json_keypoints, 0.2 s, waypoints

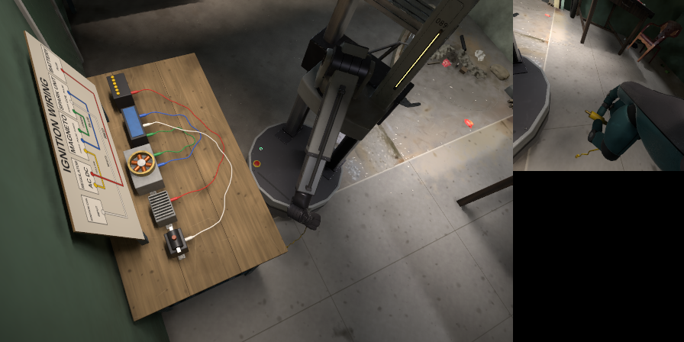R 365 263 556, -11 -15 -98, -53 84 -7, 0, tips 18 37 104, 20 58 104, 7 32 70, -8 29 64, -17 31 56. Base. Camera 977 204 2019, -38 -18 -91, -66 74 14
{"arm": {"points": [378.9, 281.5, 673.5, 370.7, 254.9, 556.4, 360.1, 271.8, 555.0], "thumb": [18.3, 37.3, 103.5], "index": [19.9, 58.0, 103.8], "middle": [6.9, 32.1, 70.0], "ring": [-8.1, 29.0, 64.0], "little": [-17.0, 30.8, 56.2]}, "base": [0.0, 0.0, 0.000]}

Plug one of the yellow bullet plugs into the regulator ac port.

{"arm": {"points": [379.5, 281.1, 694.8, 371.2, 254.6, 577.7, 360.6, 271.5, 576.3], "thumb": [19.2, 44.4, 99.5], "index": [20.5, 50.8, 99.7], "middle": [6.8, 32.1, 69.9], "ring": [-8.6, 29.3, 62.5], "little": [-16.2, 30.9, 57.2]}, "base": [0.0, -0.1, 0.000]}
